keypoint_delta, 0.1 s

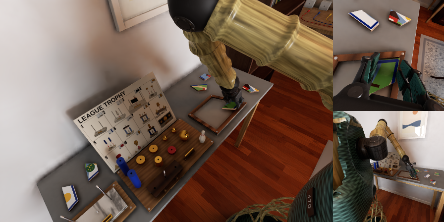R 322 707 689, 36 86 36, 71 0 -71, 55. Camera 755, -6 74 67, 100 8 0

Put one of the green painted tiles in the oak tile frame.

R500503505507501492493501505
